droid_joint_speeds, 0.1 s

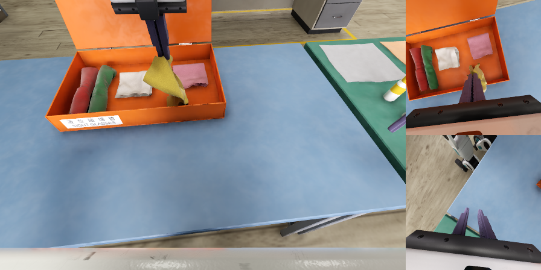R joints 143 78 -122 121 -71 102 -81, 334 -358 197, 0 0 -100, 84 55 0, 27. L joints 102 22 -86 80 -94 93 60, 572 95 199, 26 1 -96, 4 -100 0, 3. Torso joints 303. Base. Head 0 55. Camera 142 0 461, 57 0 -82, 0 -100 0

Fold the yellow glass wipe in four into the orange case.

[0.00, -0.01, 0.00, -0.01, 0.00, 0.00, 0.00, 0.79, 0.14, 0.02, 0.08, 0.07, 0.03, 0.09, 0.01, 1.00, 0.000, 0.000, 0.000, 0.00, 0.00, 0.00]
